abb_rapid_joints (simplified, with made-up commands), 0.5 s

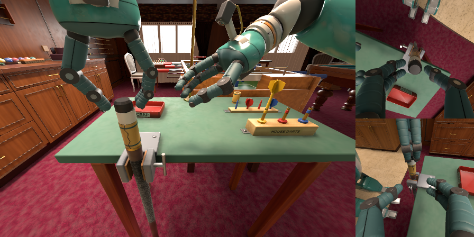R joints 48 49 -23 109 103 -75 42, 418 -68 158, -10 81 -57, 99 13 0, 49, tips 0 -34 145, 12 32 147, -12 32 147. L joints 94 45 -65 114 -89 95 -167, 394 52 160, 1 -1 -100, -25 97 -1, 37, tips 0 28 145, 12 -26 147, -12 -27 146. Torso joints 459. Base. Head -8 30. Camera 196 -13 230, 86 -12 -49, -14 -99 0
T_ROB_R: MoveAbsJ [47.5,49.0,-22.9,109.4,103.2,-74.7,42.2], v10, fine, tool0;
T_ROB_R: g_MoveTo 49.2;
T_ROB_R: Set_thumb [0.0,-33.9,145.2];
T_ROB_R: Set_index [11.5,32.5,146.8];
T_ROB_R: Set_middle [-11.5,32.5,146.8];
T_ROB_L: MoveAbsJ [94.5,45.4,-65.3,113.8,-89.3,94.8,-167.2], v10, fine, tool0;
T_ROB_L: g_MoveTo 37.5;
T_ROB_L: Set_thumb [0.0,28.1,145.1];
T_ROB_L: Set_index [11.5,-26.3,146.7];
T_ROB_L: Set_middle [-11.5,-26.6,146.5];
Set_torso [459.2];
Set_base [0.0,0.0,0.0];
Set_head [-8.0,29.6];

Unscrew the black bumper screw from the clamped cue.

T_ROB_R: g_MoveTo 50.1;
T_ROB_R: Set_thumb [0.0,-34.5,145.3];
T_ROB_R: Set_index [11.5,32.8,146.5];
T_ROB_R: Set_middle [-11.5,32.8,146.5];
T_ROB_L: MoveAbsJ [94.4,45.4,-65.3,113.7,-89.3,94.8,-168.5], v10, fine, tool0;
T_ROB_L: g_MoveTo 14.8;
T_ROB_L: Set_thumb [0.0,17.1,145.1];
T_ROB_L: Set_index [11.5,-14.3,146.7];
T_ROB_L: Set_middle [-11.5,-14.7,146.5];
Set_base [0.0,0.1,0.0];
